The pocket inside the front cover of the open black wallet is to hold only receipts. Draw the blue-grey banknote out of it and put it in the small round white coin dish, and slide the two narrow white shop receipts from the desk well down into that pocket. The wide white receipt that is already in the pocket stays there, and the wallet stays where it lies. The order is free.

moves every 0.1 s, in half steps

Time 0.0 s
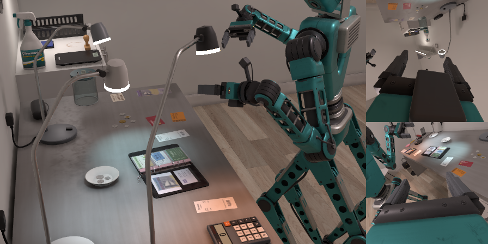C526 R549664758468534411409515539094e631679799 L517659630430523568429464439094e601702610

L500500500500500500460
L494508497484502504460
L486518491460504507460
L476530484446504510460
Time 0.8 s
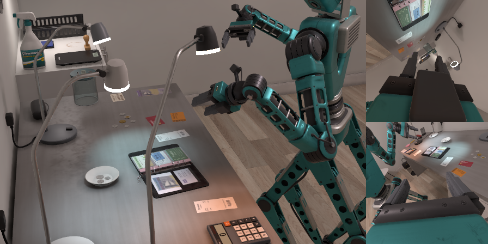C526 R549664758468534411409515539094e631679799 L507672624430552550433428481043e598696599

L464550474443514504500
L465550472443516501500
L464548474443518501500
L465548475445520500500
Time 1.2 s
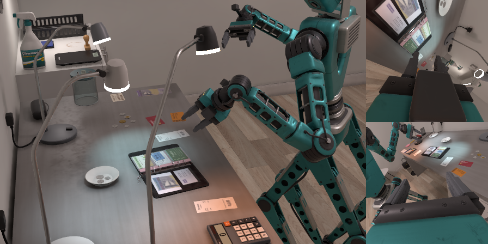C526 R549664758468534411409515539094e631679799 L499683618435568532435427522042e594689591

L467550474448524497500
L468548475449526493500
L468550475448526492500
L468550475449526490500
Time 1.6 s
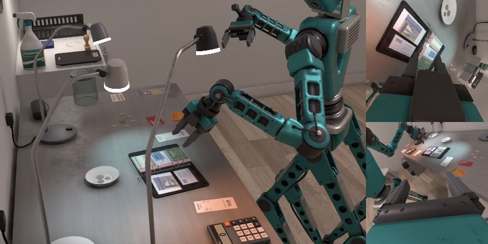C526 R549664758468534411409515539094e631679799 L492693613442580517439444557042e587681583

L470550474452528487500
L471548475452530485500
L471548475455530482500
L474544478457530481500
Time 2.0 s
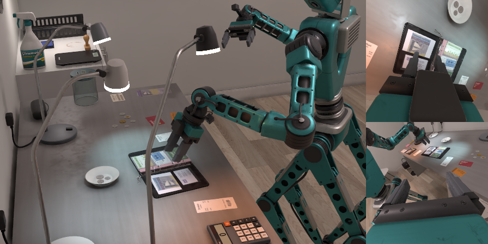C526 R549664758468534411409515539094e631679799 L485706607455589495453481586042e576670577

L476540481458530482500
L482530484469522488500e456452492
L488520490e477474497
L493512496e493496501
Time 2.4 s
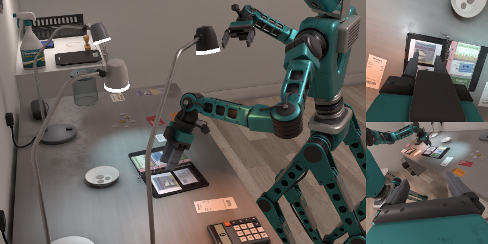C526 R549664758468534411409515539094e631679799 L481711604461591484464501593042e567660576

L496506498
L497502500
hold
hold
L482520490500502500500
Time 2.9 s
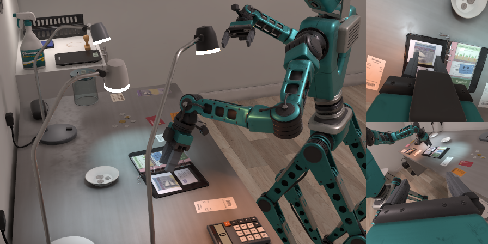C526 R549664758468534411409515539094e631679799 L480712603460591485464500593042e567661576

L467540479500504500500
L465548478500506500500
L474546484500506500500
L485534493
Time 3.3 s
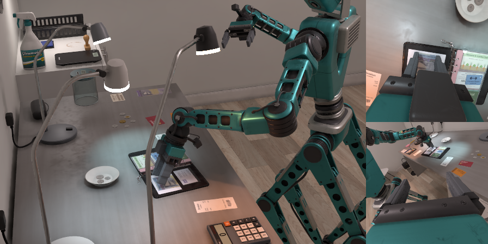C526 R549664758468534411409515539094e631679799 L474722599460591486468500595042e562660577

L496520498
L500510500
hold
hold
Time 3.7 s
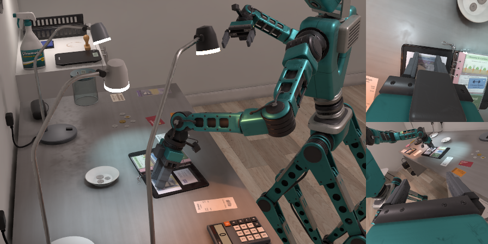C526 R549664758468534411409515539094e631679799 L473724599460590486468500595042e561660578

L501508499501500499490
L501508499500500500490
L501508499500500500490
L501506499501500499490
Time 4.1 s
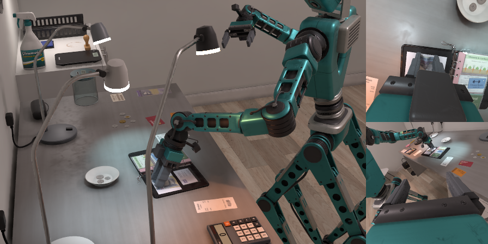C526 R549664758468534411409515539094e631679799 L473724599459590487468500595033e561660578

L501508499500500497490
L501508499499500499490
L503508500500500500490
L503506500501500499490
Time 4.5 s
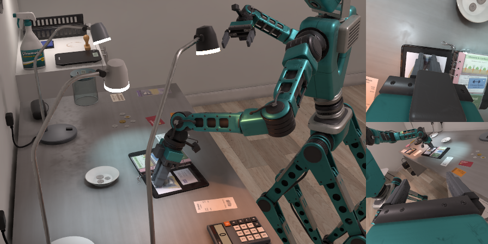C526 R549664758468534411409515539094e631679799 L473724599459590487469500595015e561660578

L503508500501500499490
L501508499500498500493
L501506499500498500495
L501502499
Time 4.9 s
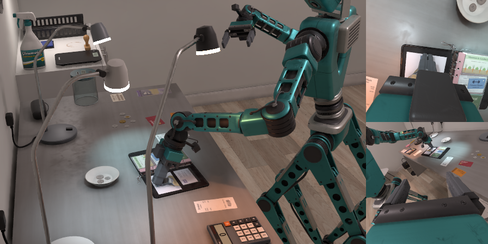C526 R549664758468534411409515539094e631679799 L473724599459590487468500595002e561660578

L496484496
L486464494499500501500
L469462488498500504500e480476500
L457470483497500506500
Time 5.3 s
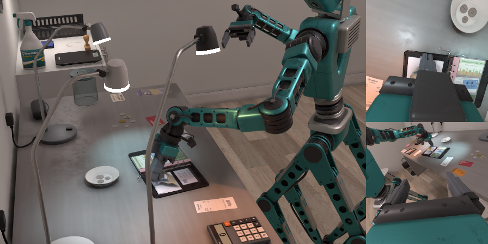C526 R549664758468534411409515539094e631679799 L469718598458590486468500595002e559657578

L452468482497500506500
L457462483498500507500
L462460486498500507500
L471466489497500506500
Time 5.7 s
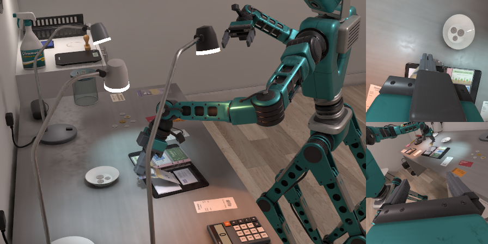C526 R549664758468534411409515539094e631679799 L459710594454587484468500595002e554652579

L483480494
hold
hold
L500500500
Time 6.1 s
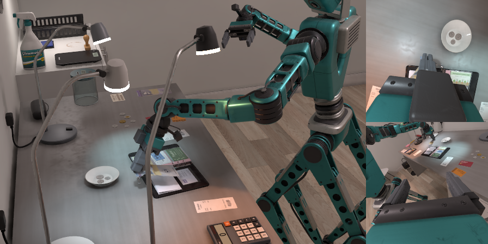C526 R549664758468534411409515539094e631679799 L457708593453587484468500595002e553651579

hold
hold
hold
L479484507500500503500
L457468510498498507500
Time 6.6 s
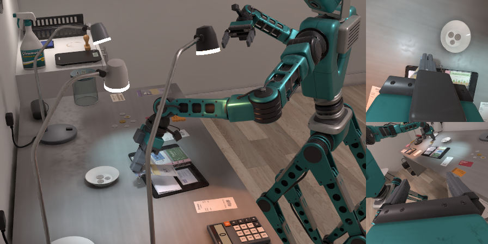C526 R549664758468534411409515539094e631679799 L456707594452586484468500595002e551649580

L446466510498498510500
L445480511500498508500e471560539
L440488515500498508500e465570553
L434490518500496511500e459558561
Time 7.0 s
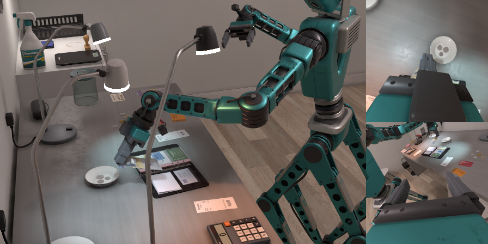C526 R549664758468534411409515539094e631679799 L445702596448584483467499594002e544658588

L417500521498496516500e446544576
L400514523497496517500
L405538524498496518500
L422558519498496518500
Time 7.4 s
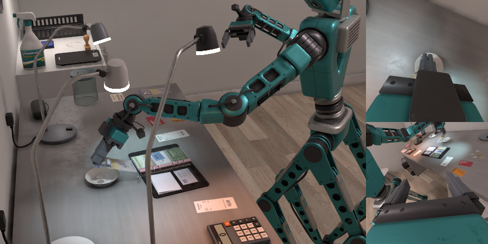C526 R549664758468534411409515539094e631679799 L424705602439576480464496593002e531665608

L453564512498498513500
L479554507
L493532498
hold
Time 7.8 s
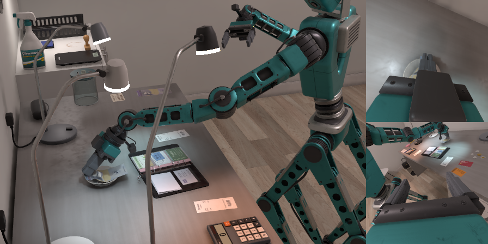C526 R549664758468534411409515539094e632679799 L417716604435573479464494593002e525665619

L501502499
hold
L501500499500500500536
hold
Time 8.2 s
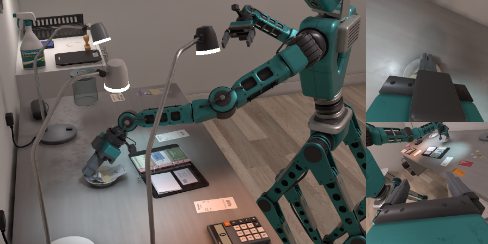C526 R549664758468534411409515539094e631679799 L417716604435573479464494593002e526665619

L500498500
L499496501
L499494501
L500490500
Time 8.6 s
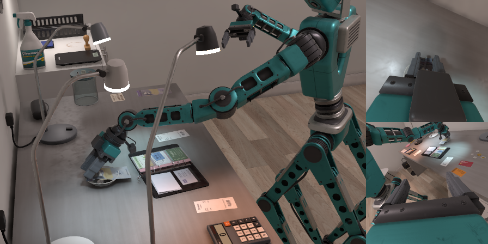C526 R549664758468534411409515539094e631679799 L417716604435573479464494593034e526665619

L500484500
L500472500
L504460504499500499500
L521456525496506493500
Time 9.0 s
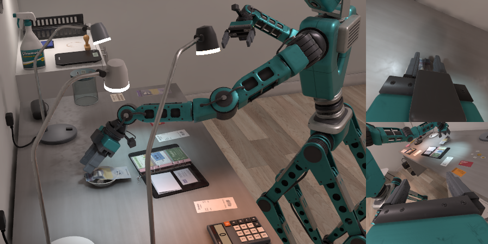C526 R549664758468534411409515539094e631679799 L417711604435573479464495593038e527665616

L541458552490516487500
L560472575482532476500
L570488591478544466500
L571502598477550461500
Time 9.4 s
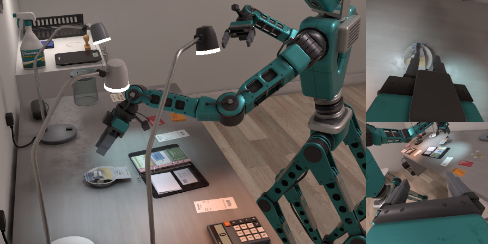C526 R549664758468534411409515538094e631679799 L429703619444581483485511598038e531666609

L570510599478552460500
L570518602481556460500e490498515
L570520602484556463500e488500520
L568522601485558473500
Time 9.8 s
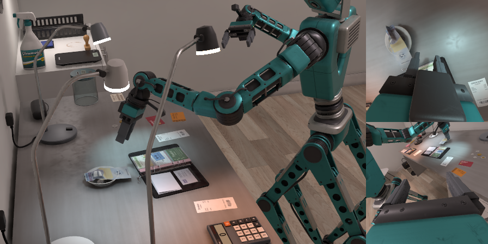C526 R549664758468534411409516539094e631679799 L445706641463592488530524592038e529667612

L567524602491560481500
L567530599493560479500
L565532598495560474500
L567536596498562466500
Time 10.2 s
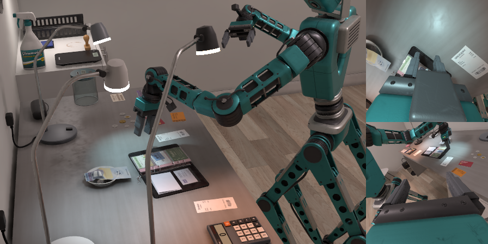C526 R549664758468534411409515539094e631679799 L460712663475597497572521566038e529670617

L567540591498560458500
L553536571498544466500
L538528549499528479500
L522516526500514489500
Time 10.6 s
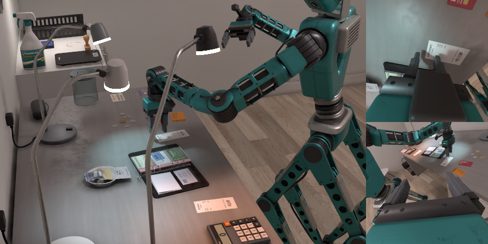C526 R549664758468534411409516539094e631679799 L471719677497600500592502539038e526672628

L507508510
hold
hold
hold
hold
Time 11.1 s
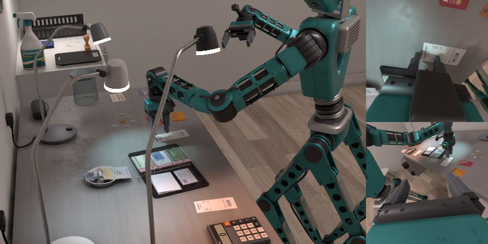C526 R549664758468534411409515539094e631679799 L473721680501600500594499535038e526673629

L500518503
L498536504
L498538504
L501528501
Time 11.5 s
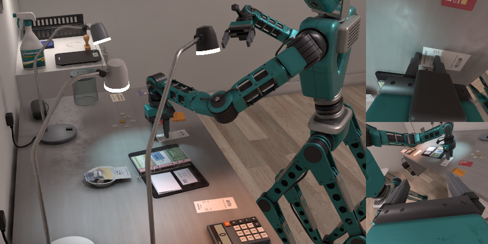C526 R549664758468534411409516539094e631679799 L473726680501600500593499535038e527674631

L500514500
L501516499
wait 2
L501516499500500500462
hold
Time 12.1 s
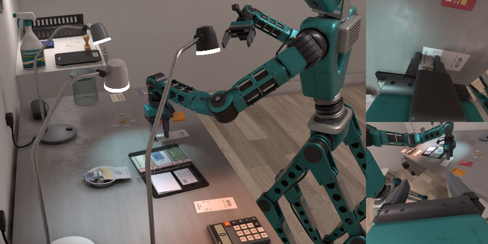C526 R549664758468534411409515539094e631679799 L473726680501600501594499535038e527674631

hold
hold
hold
hold
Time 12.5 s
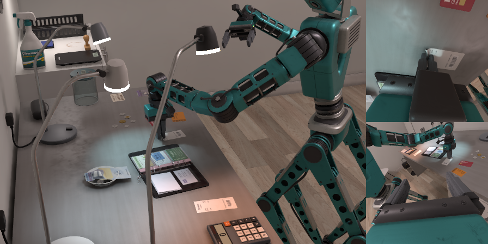C526 R549664758468534411409515539094e631679799 L473726681501600501594499535003e527674631

hold
hold
hold
hold
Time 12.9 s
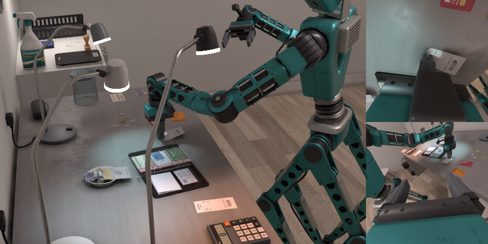C526 R549664758468534411409515539094e631679799 L473726681501600501594499535002e527674631

hold
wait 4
L500514497
L500506497
L500492497
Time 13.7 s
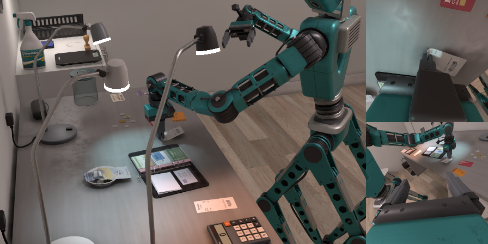C526 R549664758468534411409515539094e631679799 L473726681501600501594499535002e527674631

L500472497
L499452499
L500458500
L500478500
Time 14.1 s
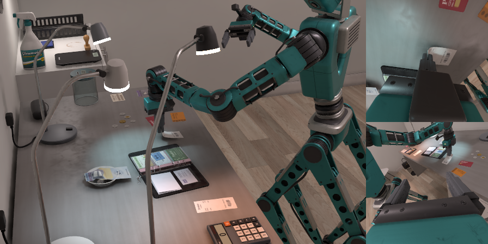C526 R549664758468534411409515539094e631679799 L473720680501600501594499535002e526672630

hold
L500498500
hold
hold
hold
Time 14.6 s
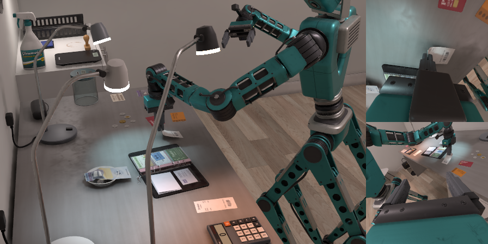C526 R549664758468534411409515539094e631679799 L473718680501600501594499535002e526672630

L502472490
L503440477500498503500
L505422456501494516500
L507422435501490530500
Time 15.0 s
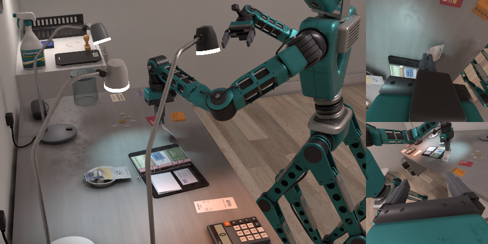C526 R549664758468534411409516538094e631679799 L474707675495600501593504537002e526669623

L511438413501488535500
L511456398501488535500e550462378
L515476391498488527500e558446381
L520490390495486515500
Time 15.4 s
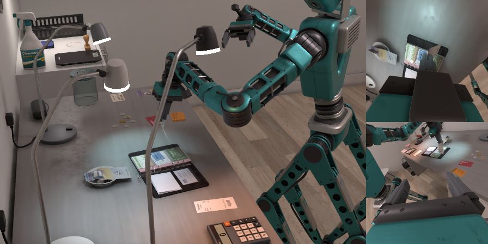C526 R549664758468534411409515538094e631679799 L476696654470595499585527546002e536661597

L521500392496486507500
L520504396497488500500
L517506404499490499500
L515506408500490497500e537334475
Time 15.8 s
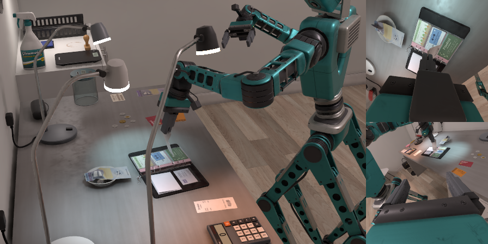C526 R549664758468534411409516538094e631679799 L480697631468595494579530553002e547634581

L514508407501490499500
L513510394501488501500
L513514391501488501500
L508518401501492501500
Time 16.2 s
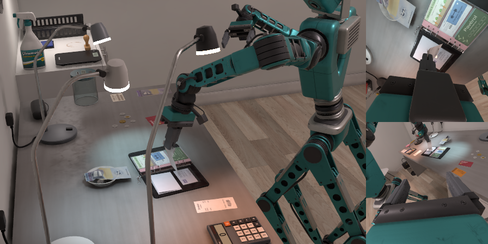C526 R549664758468534411409515539094e631679799 L483699611469595493575529559002e555611580

L495522419500496500500
L468526440499494499500
L449530461497492500500
L453530473496492498500
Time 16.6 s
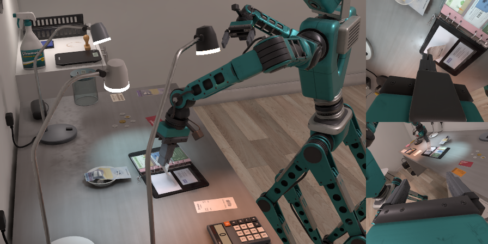C526 R549664758468534411409515539094e631679799 L477705594469595491572529563002e554615579

L467524479496494498500
L476518484497496497500
L485514490
L492508497
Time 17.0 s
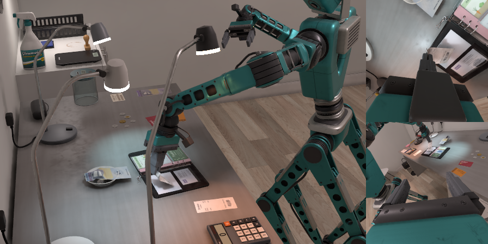C526 R549664758468534411409515539094e631679799 L472709591472595488571529565002e551625579

L497502500499498501500
hold
L500500500500500500500
hold
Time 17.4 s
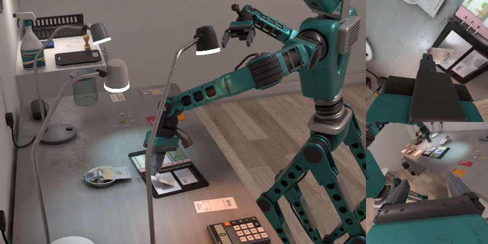C526 R549664758468534411409515539094e631679799 L471710591471595488570530565002e550625579

hold
L513504505
L525508509499500499500
L522510509497500497500
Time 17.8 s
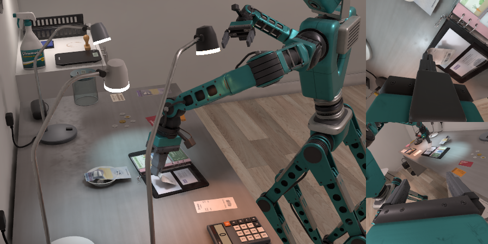C526 R549664758468534411409515539094e631679799 L474711592472595487570530565002e551623579

L512514510494504497500
L504522513493508496500
L498528516496510496500
L491532520496514496500
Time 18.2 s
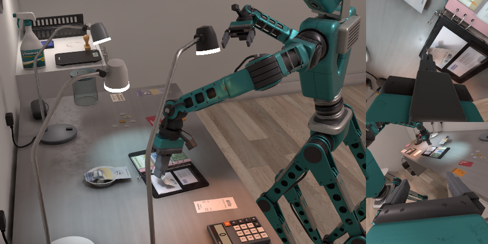C526 R549664758468534411409515539094e631679799 L475715594474595485575530560002e550627580

L485534525494518497500
L487534527496518498500
L492528530497514500500
L503518533500512497500
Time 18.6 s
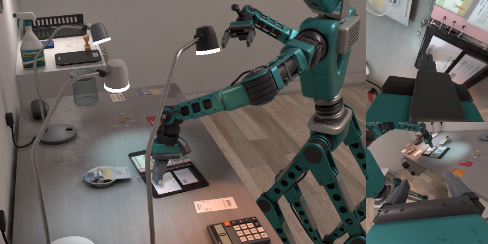C526 R549664758468534411409515539094e631679799 L473722600474595485582530549002e548638581

L516510537503514492500
L525506535504512490500
L526502528506510489500
L526500519507508487500
